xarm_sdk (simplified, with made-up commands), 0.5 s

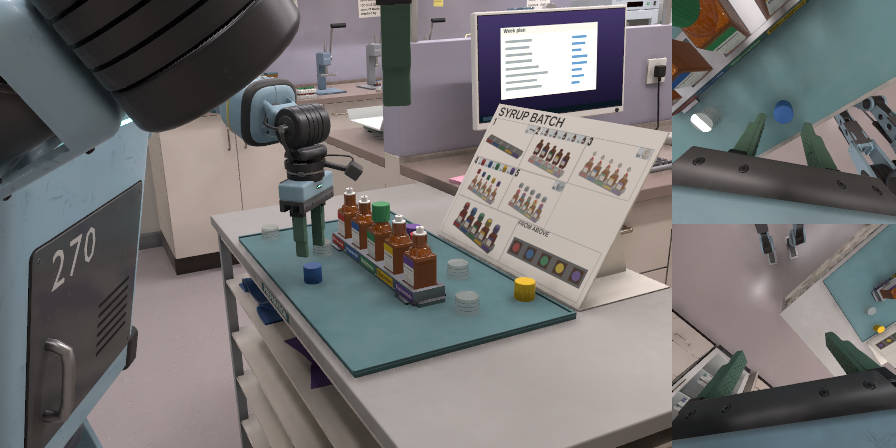R 425 -75 401, 0 0 -100, 0 100 0, 110. L 271 414 78, 0 0 -100, -35 -94 0, 50. Base. Camera 425 -631 457, -10 95 -31, 100 9 -5
right.set_servo_cartesian([425.3, -74.9, 400.7, 180.0, 0.0, 180.0])
right.set_gripper_position(850)
left.set_servo_cartesian([270.7, 413.8, 78.4, 180.0, -0.3, -20.7])
left.set_gripper_position(385)
base.move(0.0, 0.0, 0.0)

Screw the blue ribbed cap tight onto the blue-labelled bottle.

right.set_servo_cartesian([425.4, -74.8, 400.5, 180.0, 0.0, 180.0])
left.set_servo_cartesian([271.1, 414.5, 45.8, 180.0, -0.2, -20.8])
base.move(0.1, 0.0, 0.0)
